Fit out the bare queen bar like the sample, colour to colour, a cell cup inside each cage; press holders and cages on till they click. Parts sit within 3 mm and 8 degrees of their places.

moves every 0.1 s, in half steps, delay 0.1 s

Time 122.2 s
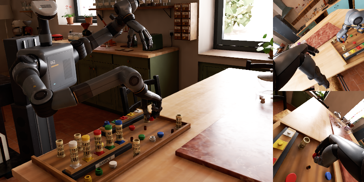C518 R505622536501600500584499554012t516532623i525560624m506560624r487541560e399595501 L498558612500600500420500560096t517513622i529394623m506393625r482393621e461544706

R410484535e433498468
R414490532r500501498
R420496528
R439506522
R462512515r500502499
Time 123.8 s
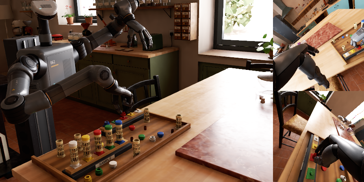C518 R478621546500600500584500555012t516532623i525561624m506560624r486543556e380596495 L498558612500600500420500560096t517513622i529394623m506393625r482393621e461544706

R500502500
R498506499
R498512499
R498518499
R499528497
R494540495
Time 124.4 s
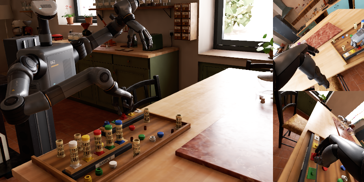C518 R478624546501600500584499555011t516532623i525561624m506560624r486543556e379597495 L498558612500600500420500560096t517513622i529394623m506393625r482393621e461544706

R494536495
R495526496
R497510496t501505499m500497500r500499501
R498494499
R500490500
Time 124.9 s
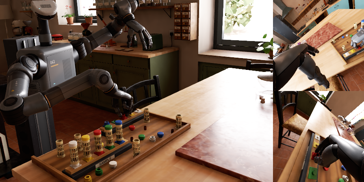C518 R478625546501600500584499555012t517532623i525561625m506560624r486543556e379597495 L498558612500600500420500560096t517513622i529394623m506393625r482393621e461544706

Rt501507499i500495499m500496499r500500501
hold
hold
Rt500505499r500500499
R499494502500498500500t500502499i500498499m500499499
Rt500499500i500501500m500501500r500500499
